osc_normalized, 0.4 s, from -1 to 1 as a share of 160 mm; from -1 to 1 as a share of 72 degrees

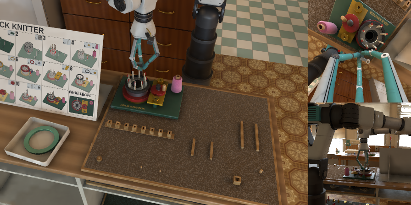R 376 -204 902, 0 0 -100, 4 -100 0, 3, tips 0 -3 198, 10 6 199, -8 3 198. Base. Camera 1184 8 1583, -68 -13 -72, -23 97 4

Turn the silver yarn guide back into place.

[0.000, -0.007, 0.115, -0.005, 0.000, 0.107, 1.00, 0.000, 0.000, 0.000, 0.000, 0.000, 0.000, 0.000, 0.000, 0.000, 0.000, 0.000, 0.000]
